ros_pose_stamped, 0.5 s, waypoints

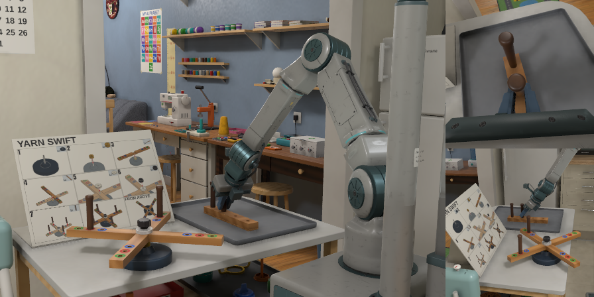R 647 -65 888, 60 -18 -78, -28 -96 1, 15. Camera -580 978 1310, 75 -64 -15, -64 -76 1
pose: {position: {x: 0.6468, y: -0.0648, z: 0.8877}, orientation: {x: 0.935, y: -0.130, z: 0.326, w: 0.048}}
gripper: {position: 0.0147}

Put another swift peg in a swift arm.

pose: {position: {x: 0.6290, y: -0.0352, z: 0.9378}, orientation: {x: 0.940, y: -0.101, z: 0.323, w: 0.037}}
gripper: {position: 0.0000}
